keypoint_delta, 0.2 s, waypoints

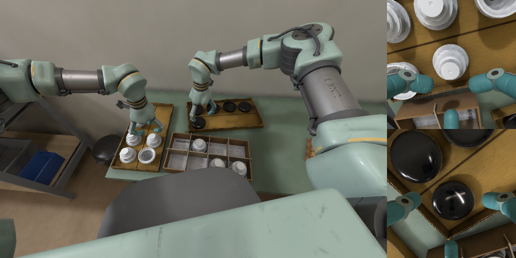R 29 513 461, 0 100 0, 47 0 -88, 81, tips 0 -48 147, 42 24 146, -42 24 147. L -182 488 344, 0 100 0, -19 0 98, 44, tips 0 30 132, 26 -15 132, -26 -15 132. Base. Camera 592, 0 82 58, 100 0 0

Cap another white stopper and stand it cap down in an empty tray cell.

R500508500499500500499500500t500500500i500500500m500500500 L500500500500500500500500500t500501500i501500500m500500501 B500500500
